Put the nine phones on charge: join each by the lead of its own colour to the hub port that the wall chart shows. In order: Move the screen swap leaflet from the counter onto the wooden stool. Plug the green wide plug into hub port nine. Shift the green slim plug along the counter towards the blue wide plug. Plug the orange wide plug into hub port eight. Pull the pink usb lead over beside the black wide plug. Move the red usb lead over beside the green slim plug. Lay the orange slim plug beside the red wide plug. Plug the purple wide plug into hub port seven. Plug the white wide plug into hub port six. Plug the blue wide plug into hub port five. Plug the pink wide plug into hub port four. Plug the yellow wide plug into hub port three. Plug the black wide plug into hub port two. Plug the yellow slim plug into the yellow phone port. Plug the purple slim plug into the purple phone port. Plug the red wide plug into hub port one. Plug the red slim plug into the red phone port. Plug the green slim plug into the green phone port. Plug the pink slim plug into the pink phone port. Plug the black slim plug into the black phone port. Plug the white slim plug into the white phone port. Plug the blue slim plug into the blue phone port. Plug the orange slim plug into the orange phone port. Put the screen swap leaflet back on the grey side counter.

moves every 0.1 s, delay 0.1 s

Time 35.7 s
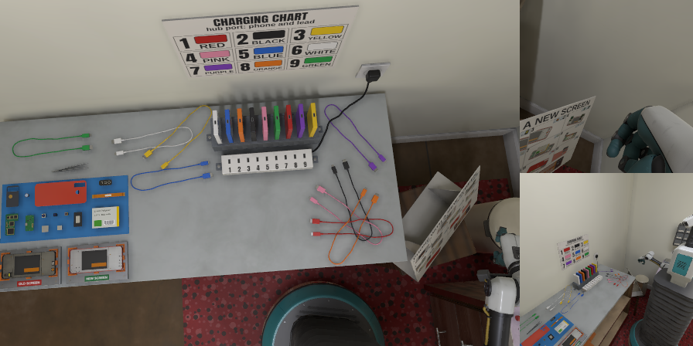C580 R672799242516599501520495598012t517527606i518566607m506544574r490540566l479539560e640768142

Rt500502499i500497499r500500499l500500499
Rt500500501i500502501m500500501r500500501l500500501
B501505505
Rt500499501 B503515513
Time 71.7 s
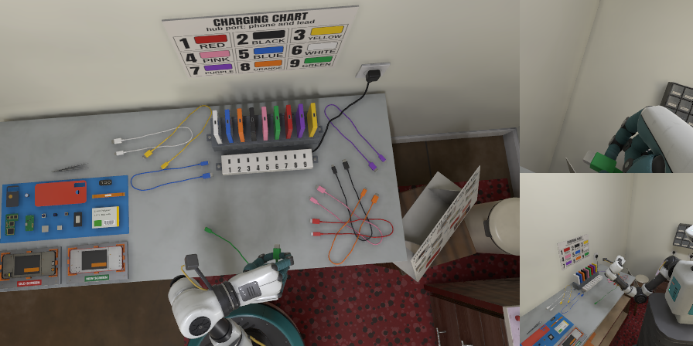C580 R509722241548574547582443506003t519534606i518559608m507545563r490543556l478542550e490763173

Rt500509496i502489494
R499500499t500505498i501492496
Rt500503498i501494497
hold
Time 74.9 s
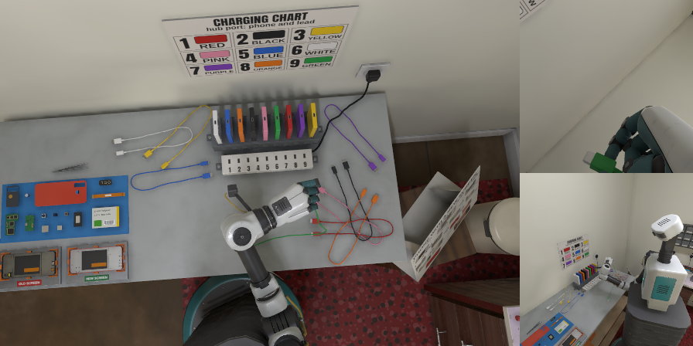C580 R533752281572565523551428547004t519533606i518559608m507545563r490543556l478542550e513772191

R509562521476483483500t500508496i502489494
R507560526476483483500t500509495i502488493
R505556531476483484500t501511495i503487493
R501547539477483485500
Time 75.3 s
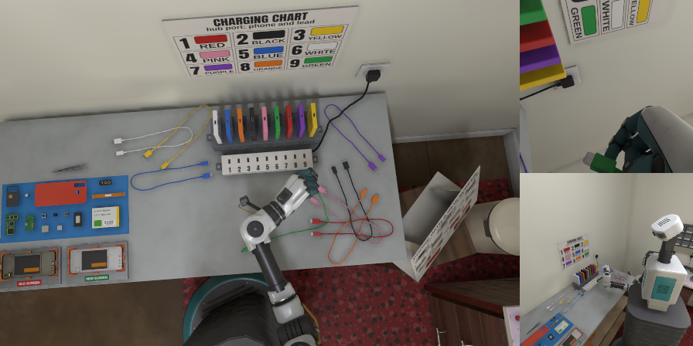C580 R538778290582553520519442579003t518533606i518559608m507545563r490543556l478542550e523773187

R497536543479485487500
R495527538479490492500
R495520527479495497500
R496514518483498499500
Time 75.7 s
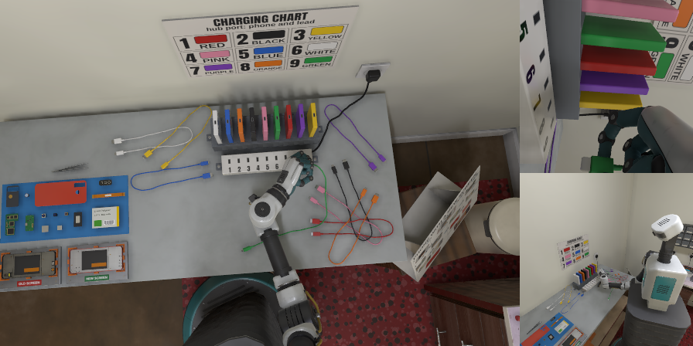C580 R539796307587545519493474596002t516534606i526557608m507545563r490543556l478542550e520769200

R497510512487500500500
R498506506493500500500t504511494i495489492
Rt504509495i495489493
Rt504505497i495492495
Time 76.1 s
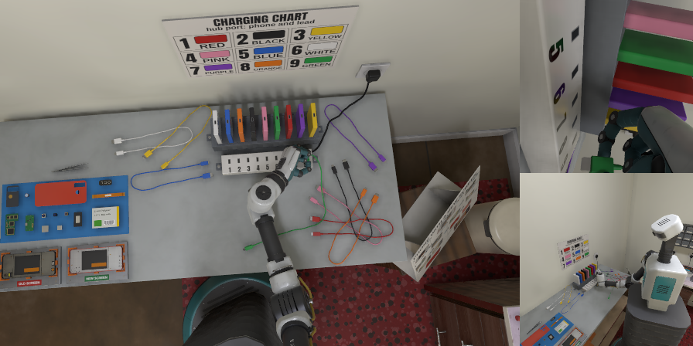C580 R538799311588547512492490599002t516534606i525557608m507545563r490543556l478542550e518767205

Rt503503498i497494497
R499500500
R499502504i501494497
R499503508501501499500
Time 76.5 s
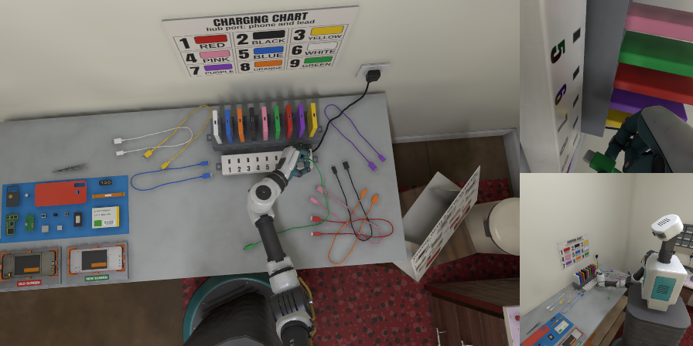C580 R538799311587547512492490599004t520534606i518559609m507545563r490543556l478542550e518767205

R499504510501502498500
R498505510
R498505506
R499505502500500499500
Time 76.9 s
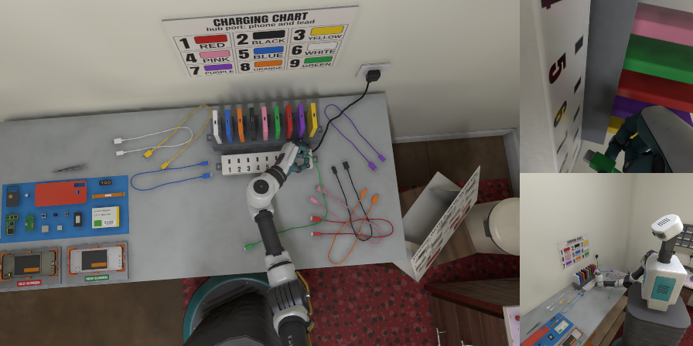C580 R538801315588545511493489599004t520533606i518559609m507545563r490543556l478542550e515765210

R499504500
hold
hold
hold
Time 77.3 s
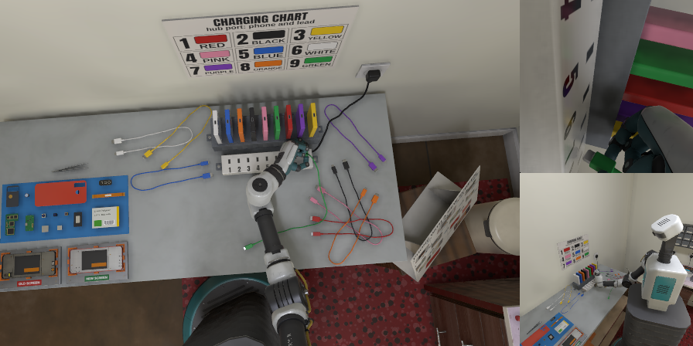C580 R538802316589544511493489599004t520533606i518559609m507545563r490543556l478542550e515764212

hold
hold
hold
hold
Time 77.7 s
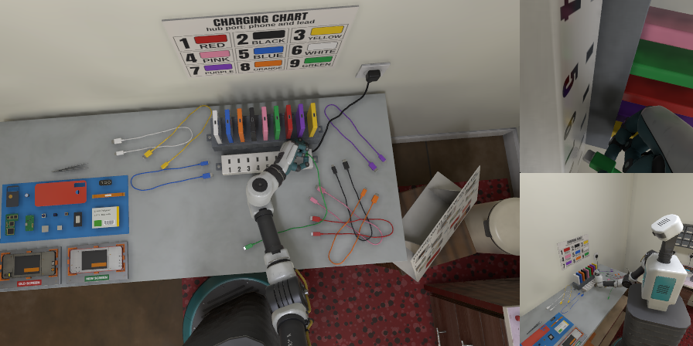C580 R538802316589545511493489599004t520533606i518559609m507545563r490543556l478542550e515764212

Rt499504498
hold
hold
R499501498494499500500
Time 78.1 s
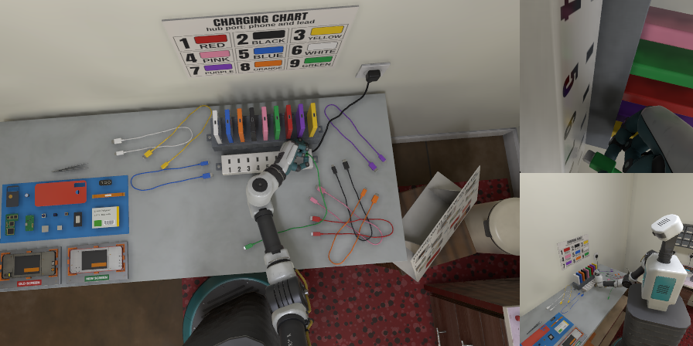C580 R538802316589545511493489599004t519533606i518559609m507545563r490543556l478542550e515764212

R499502497489499501500
R499501497491499501500
R499501498
hold
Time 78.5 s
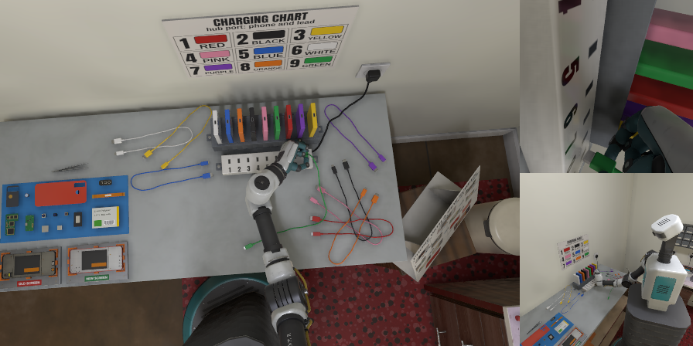C580 R537803315588547507492499600004t519533606i518559609m507545563r490543556l478542550e514764212

R499502499
R499502500
R499503500
R500503499
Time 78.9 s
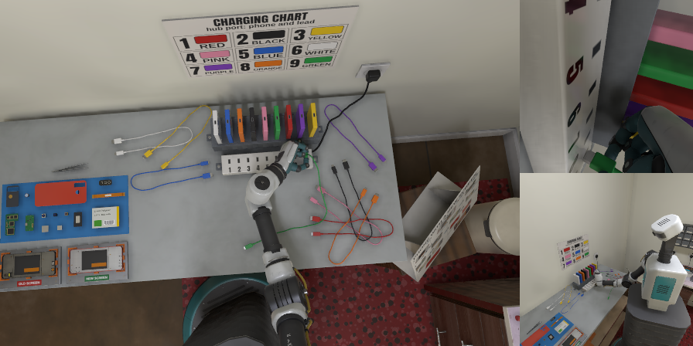C580 R537803315588547507492500600004t519533606i518559609m507545563r490543556l478542550e514764212

R500503499
Rt499504498i501492495
Rt500505498i502491495
R499502499t500507497i502490494
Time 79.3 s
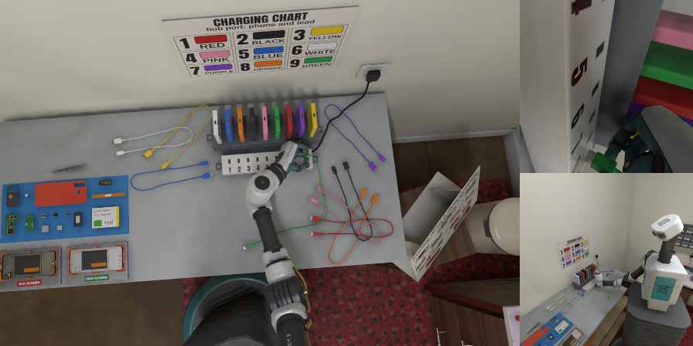C580 R538804315588547507492500600004t519533606i518559608m507545563r490543556l478542550e514763212

Rt500508496i502489494
R500503499500500501500t501512494i503486492l501499501
R502504499498496508500t502519490i505480487m500500501r500500501
R504505499497492515500t502521488i505479485
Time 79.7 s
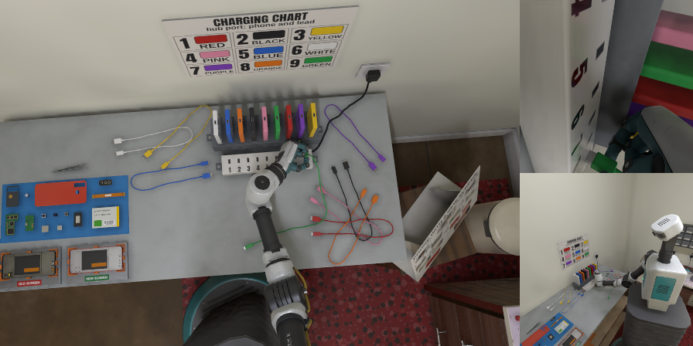C580 R537804315588547507492500600003t518534605i518559608m507545563r490543556l478542551e514763212

R503505498498496512500t502522488i505478485m499500500
R499505498499502505500m500500499r500500499
R496505498499508501500t503521488
R496506497499509500500l500500499
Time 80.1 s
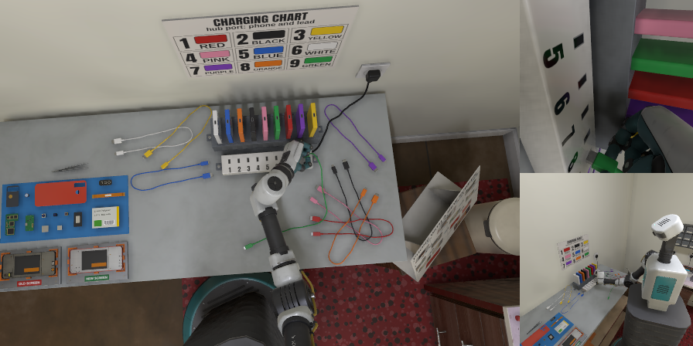C580 R538805315580560510487500599002t517534605i518559608m506545563r490543557l478541551e518765210

R496507497
R497508497500499500500
R497509497500496500500
R498509497500496500500
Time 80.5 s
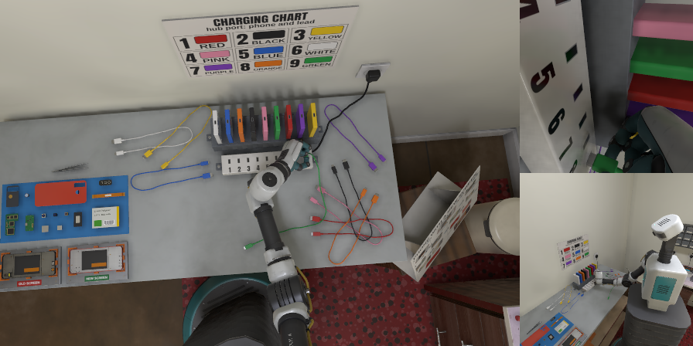C580 R537805315580560505494499600002t517534606i518559608m507545563r490543556l478542551e516763212

R498509497
R498509497499499500500
hold
hold
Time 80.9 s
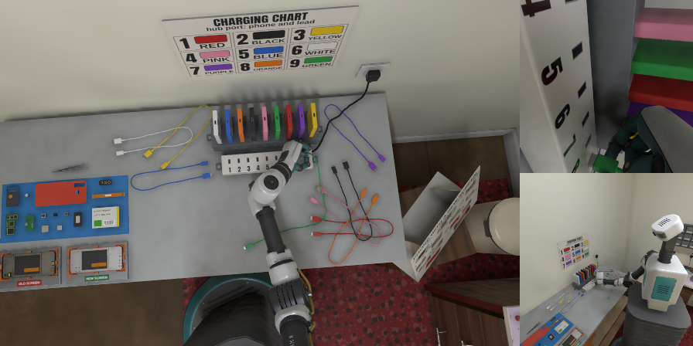C580 R537806315580560509491498600002t516535606i518559608m507545563r490543556l478541551e517764211

R498509497501505498500
R498510496503509496500
R498510496502505497500
R499510496500497499500
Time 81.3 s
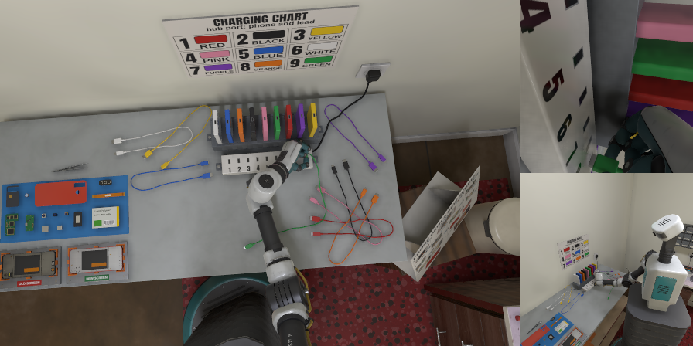C580 R537806315582557505498494600002t516535606i518559608m507545563r490543556l478541551e515763212

R499510496499489500500
R499510496499487500500
R499510496499493500500
R499510496499502500500
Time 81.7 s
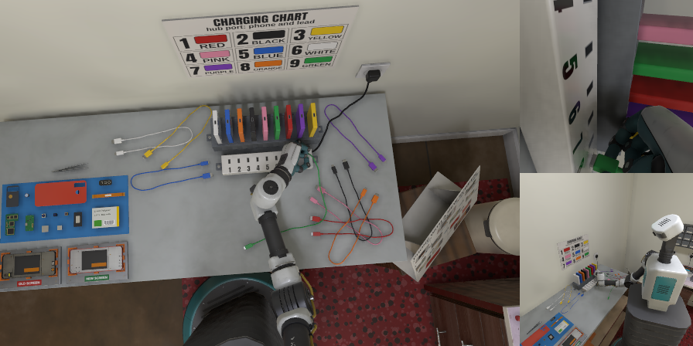C580 R537806315581556516485493599002t516535605i518559608m507545563r490543556l478541551e518766208

R499511496499506500500
R498511496499505500500
R498511496499503500500
hold
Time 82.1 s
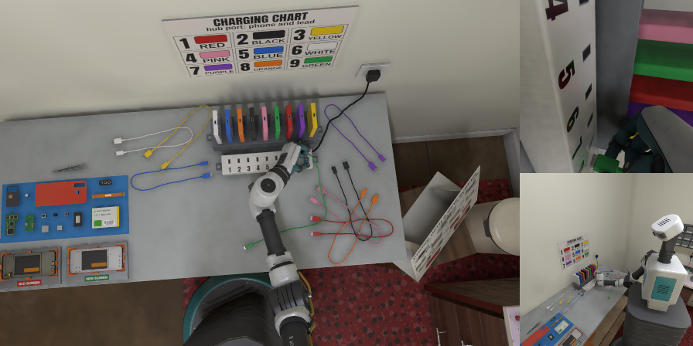C580 R537806315582556511491493599002t516535605i518559608m507545563r490543556l478541551e517765210

hold
R499505498
R499500499t504516491i504482489
R499500499t501506497i501493497
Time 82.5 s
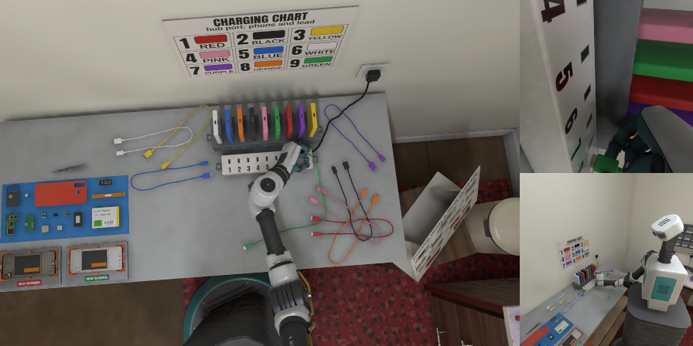C580 R537806315582557511492493599002t516535606i518559608m507545563r490543556l478541551e516765210

R498501499t499499500i500501500
Rt499497500i500503500
Rt499496500i499504499
hold
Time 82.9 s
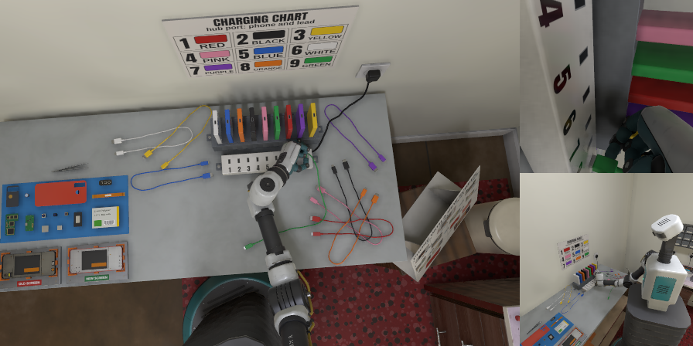C580 R537806315582557510492494599007t515531606i518562608m507545563r490543556l478541551e516765210

Ri500502500
hold
R500499500t500501499
R499495501501500499500
R498490502502500498500t500501500
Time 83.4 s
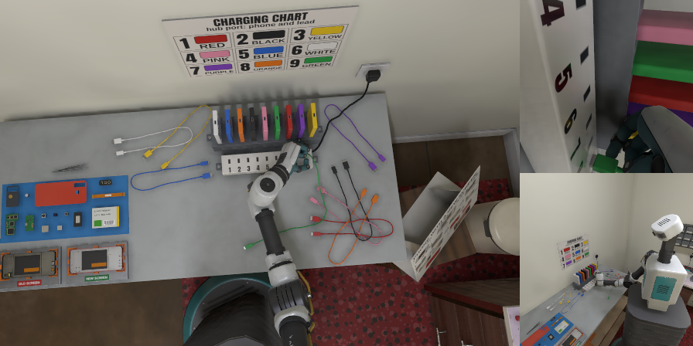C580 R537805315582557510492494599009t515530606i518563608m507545563r490543556l478541551e516765210

R497488501502501497500t501499501i500501500m500499505r500500503l500499503
R498490500502501497500
R498495500502500498500m500499505r500499503l500499503
Rt501500500m500500504r500500503l500500503
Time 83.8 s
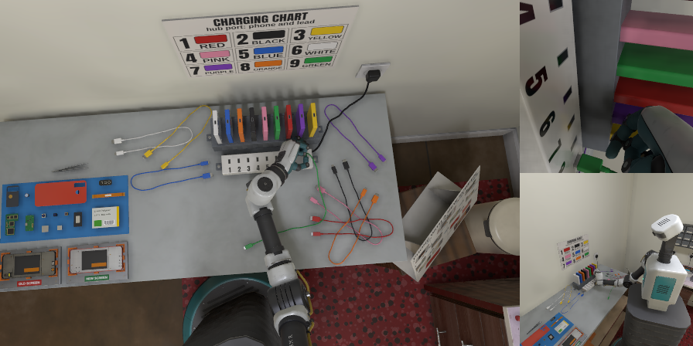C580 R536801316584554511492491599009t516530606i518564608m507544566r490542558l478541553e516765210

Rr500500502l500500502
R500500499t501505500i500495500m500500506r500498507l501499505
hold
Ri501495500
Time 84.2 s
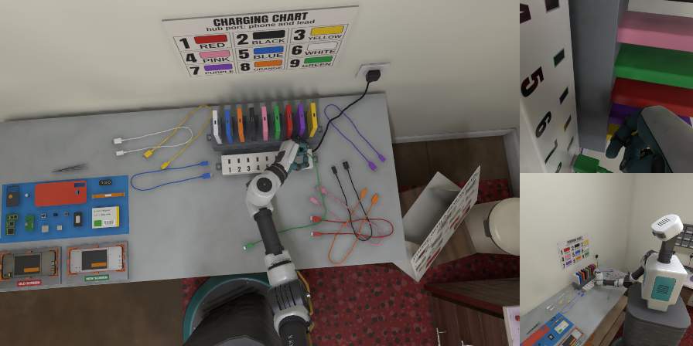C580 R536801316584553512492491599008t517531606i518564608m507544571r490541562l478540556e516765210

Ri501495500
Ri501495500
Rt500501500i500495500
Rt500502500i500495499
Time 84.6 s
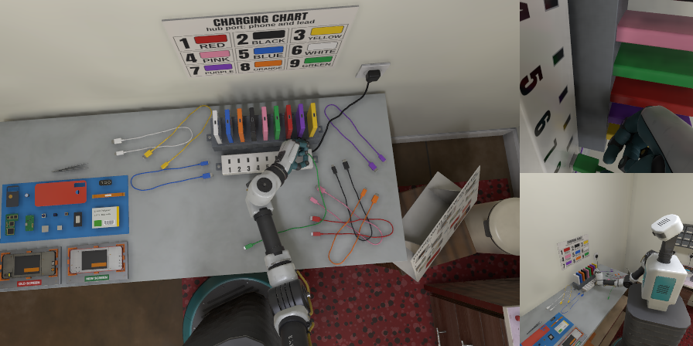C580 R536800316584553512492491599000t517535606i519557608m507544574r490540566l479539559e516765210

Rt500503500i500495499
Rt501504500i501495499
Ri501496499
Rt501504500i501496499
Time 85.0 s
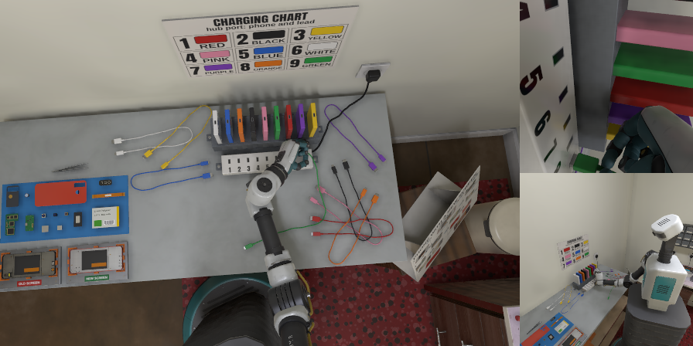C580 R536800316584553512492491599000t517537607i519551608m507544574r490540566l479539559e516765210

Rt500505500
Rt500505499i500499499
Rt501509494i501491494m500500498r500501498l500500499
Rt503518488i504483487m500500497r500500497l500500497
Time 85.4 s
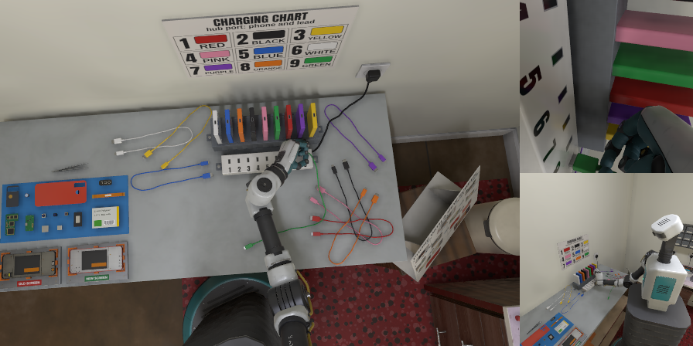C580 R536800316584553512492491599000t517539608i519552609m507544574r490540566l479539559e516765210

Rt504524481i505477480m500500497r500500497l501500497
Rt504523482m500500497r500500497
Rt504523482m500500497r500500497l501501498
Ri505480482m500500497r500500497l500500498
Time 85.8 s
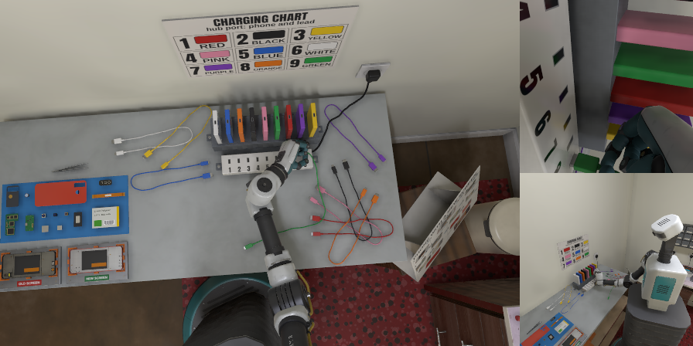C580 R536801316584553512492491599000t517541606i520549607m507544571r490540562l479539556e516765210

R499501500m500500497r500500497l500500498
Rm500500497r500500497l500500498
Rm500500497l500501498
R500502499m500500497r500501498l500501498
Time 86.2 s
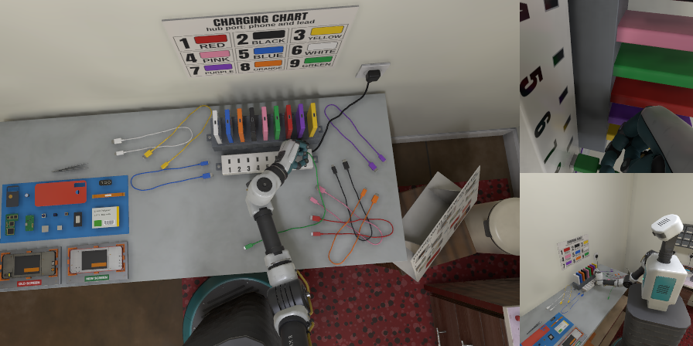C580 R536801316584553512492491599000t517541606i520550607m507544566r490540559l479540553e516765210

R500504499m500500497
R500505498m500501498r500501498l500501499
R500507498499500500500m500501498r499501499l500501499
R500510497
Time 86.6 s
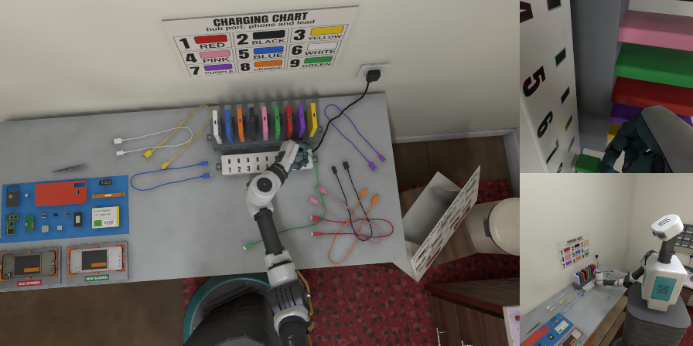C580 R536801316584553512492490599000t517541606i520550607m507544563r491541557l478541552e516765210

R501512497r499501499
R501515497t504522483r500502499
R501515497
R501514496498501500500
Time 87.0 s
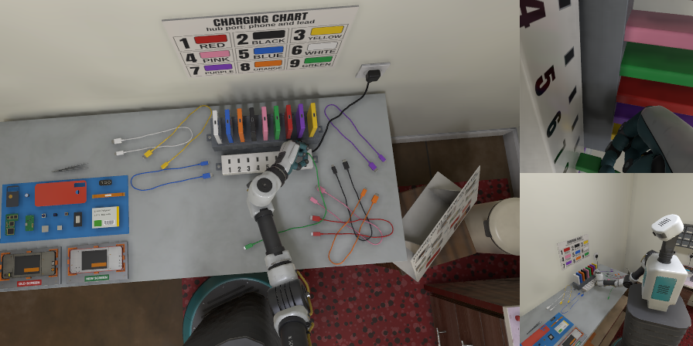C580 R536802316584553512492490599000t517541606i519550607m507545562r490543556l478542551e516765210

R501515496t504522484
Ri505479483
hold
hold
R500506498
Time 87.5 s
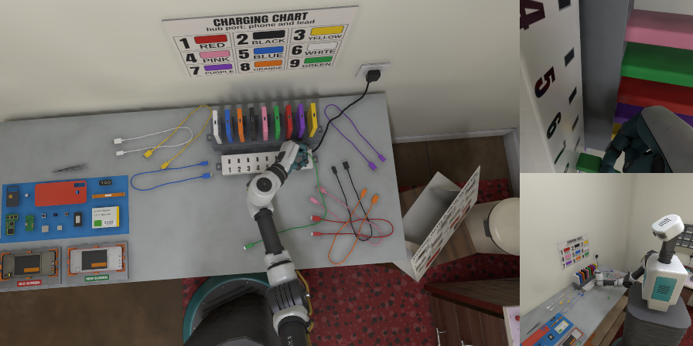C580 R536802316584553511492491599000t517541606i519550607m507545562r490543556l478542551e516764211

R499500500
R499498501t503515489i503486489m500500502r500499502l500499501
Rt501502497i500500497m499499507r500499504l500499503
Rt500493500i498511500m499498509r500497507l501497506
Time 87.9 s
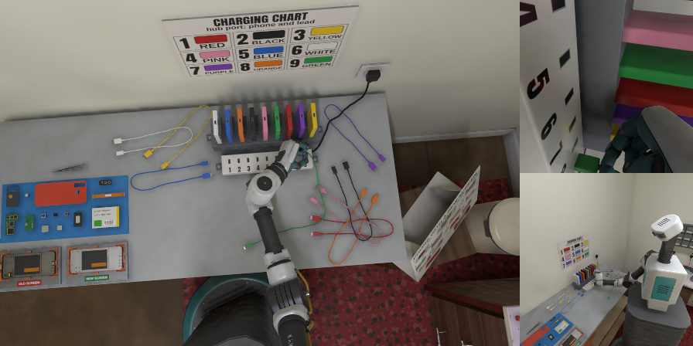C580 R536802316584554510493492599000t517541606i520550607m507545563r490543556l478541551e515764211

Rt500491501i498512501m500499506r500498508l501498507
Rt501491501i499511501r500499505
Rt500495501i499504501m500500502r500500502
R499500499t500499500r500500501
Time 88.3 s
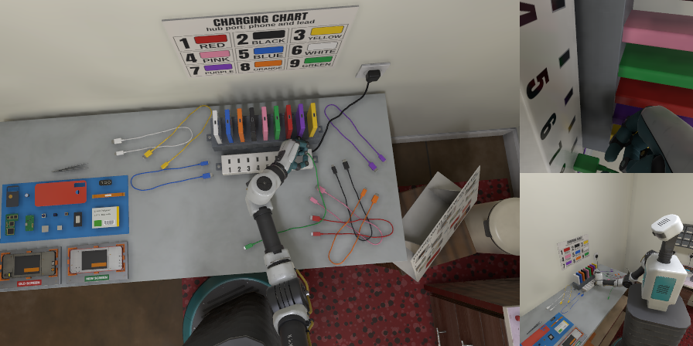C580 R536802316584553511493492599005t517532606i518562608m507543571r490540565l479539558e515764211

R498499499t500501500m500500502r500500501l500500501
R495497499m500501502
R491493498t500501500
R487488496i500499500
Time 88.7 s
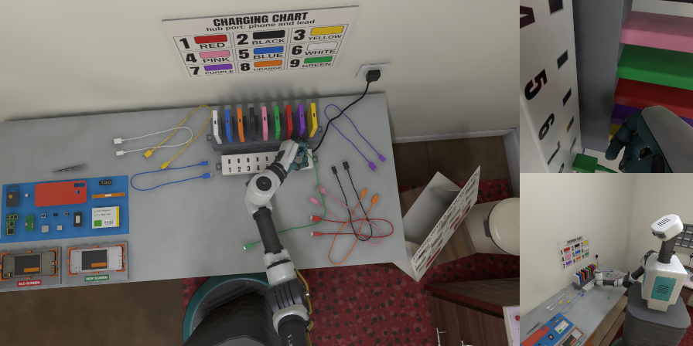C580 R535801316584553510493492599007t517531606i518563608m506543573r490540566l479539560e514764210

R485484494t500498500i500501500
R483479492t500498500
R482476489501500502500
R485481481502499510500
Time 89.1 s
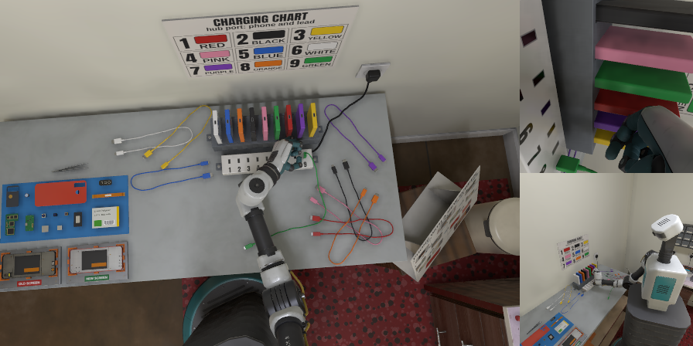C580 R530794314584553511492492599008t517530606i518563608m506544574r490540566l478539560e512765209

R491487472503498520500
R495494464504497528500
R496498461504497531500
R495500460502497532500
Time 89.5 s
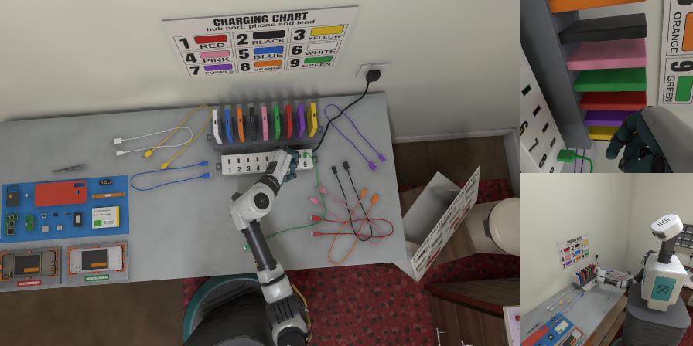C580 R525789304567573516492485599009t517530606i518564608m506544574r490540566l478539560e516770197

R495500461501497532500
R495500465500497529500
R495500470499497524500
R495501478499498518500
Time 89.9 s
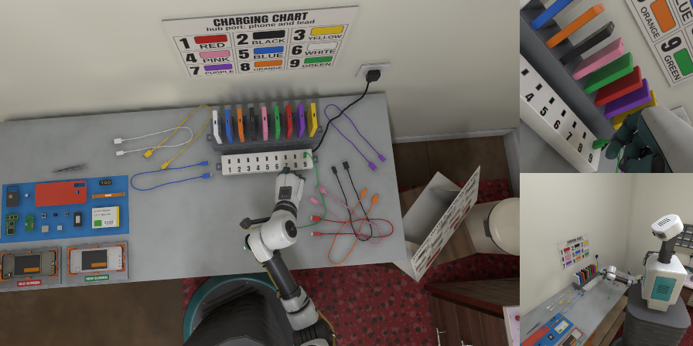C580 R521790288528594521496480598009t517530606i518564608m506544574r490540566l478539560e535772182

R496501485499499513500
R497500492499499507500
R499500497
hold
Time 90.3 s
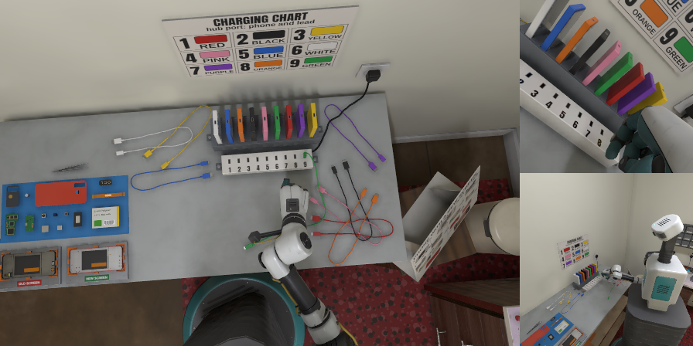C580 R519790281508598520497480598009t517530606i518564608m506544574r490540566l478539560e547769176

hold
hold
hold
R499501500 B496500504
B486502514
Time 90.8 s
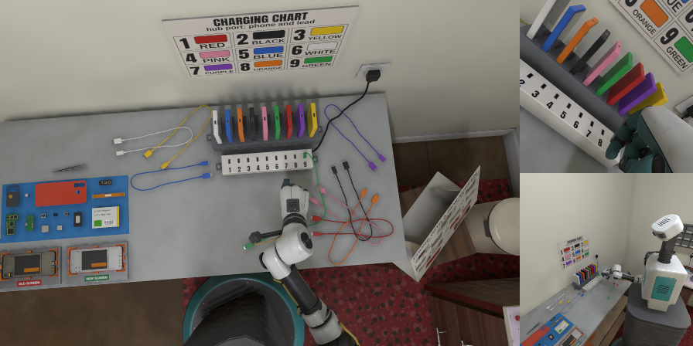C580 R519790281508598520497480598009t517530606i518564608m506544574r490540566l478539560e548769176

B472503528
B459504541
B449504551
B443504557
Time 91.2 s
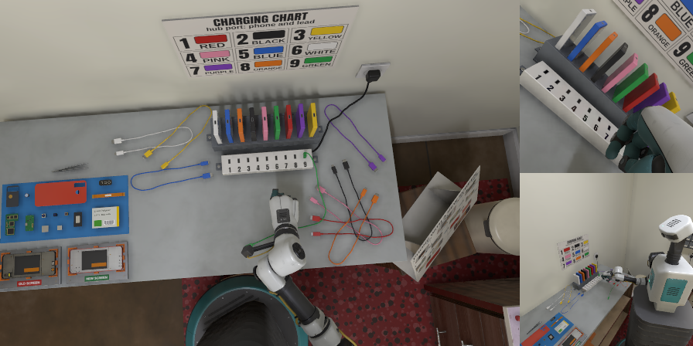C580 R510790271506598520487481597009t517530606i518564608m506544574r490540566l478539560e549769171

B441504559
B445504557
B453504549
B463503538
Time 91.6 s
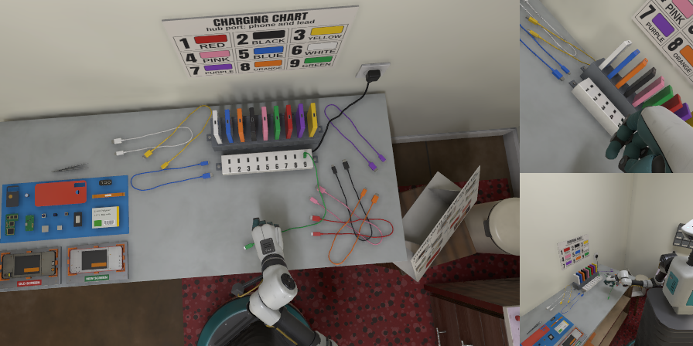C580 R498789252503598522471480594009t517530606i518564608m506544574r490540566l479539560e553769161

B476502524
B491501510
hold
hold
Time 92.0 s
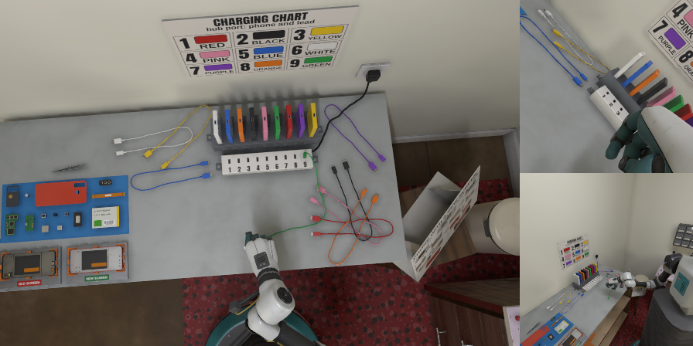C580 R495790245501598522465480592009t517530606i518564608m506544574r490540566l478539560e555769156

hold
hold
hold
hold
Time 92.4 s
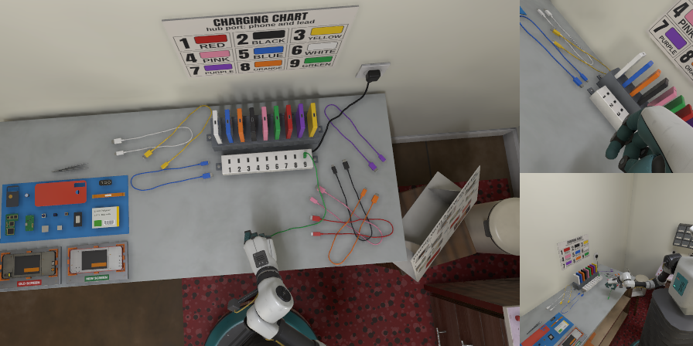C580 R494790246501598521465480592009t517530606i518564608m506544574r490540566l478539560e555769156

hold
R500505501497499504500
R502509503493498508500
R504515505489497513500
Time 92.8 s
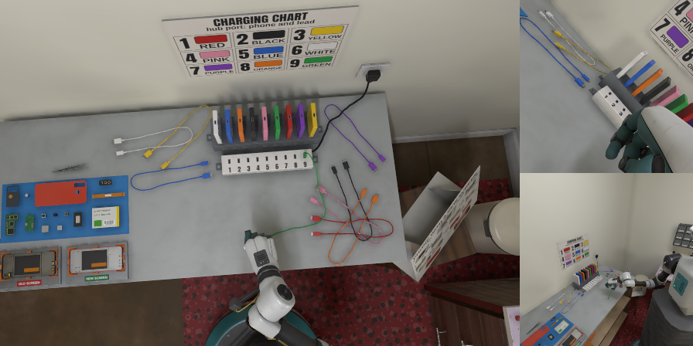C580 R494791246497598519465482592009t517530606i518564608m506544574r490540566l479539560e557768157

R505518506486496518500
R507519506483496521500
R508519505482496523500
R504520503485498520500
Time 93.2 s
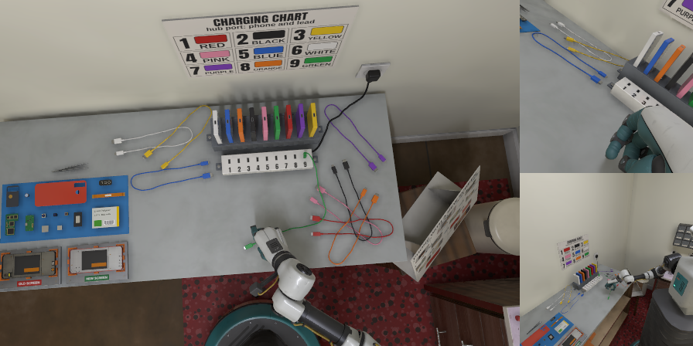C580 R496798248472596497463492593009t517530606i518564608m506544574r490540566l479539560e574755168

R498521500490500514500
R493520498495500507500
R492517497
R494511497
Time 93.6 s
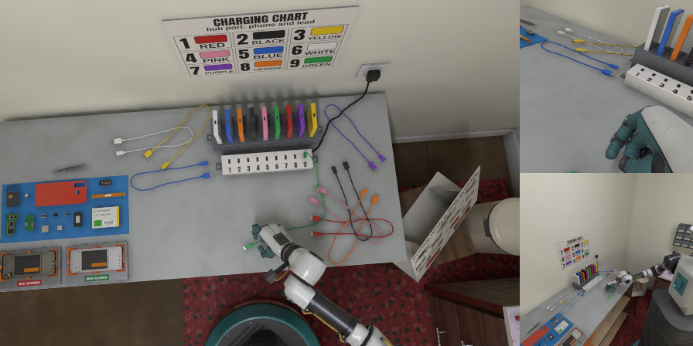C580 R494807247455588485463497593009t517530606i518564608m506544574r490540566l479539560e576753170

hold
hold
hold
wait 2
R496510499500499500500
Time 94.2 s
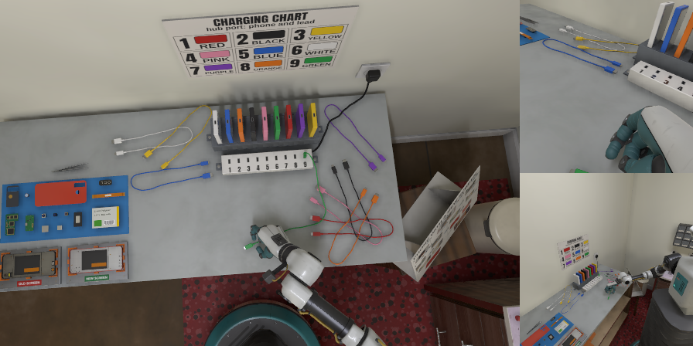C580 R494808247455588485463497593009t517530606i518564608m506544574r490540566l479539560e575754169

R493520498500497501500
R491523497500497501500
R491519497
R493516497500499500500
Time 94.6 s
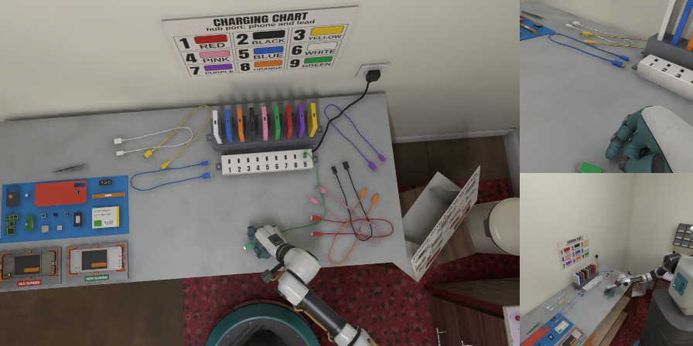C580 R491815246455588483460497592009t517530606i518564608m506544574r490540566l479539560e570758168

R494512497
R495509498
R496507498
hold
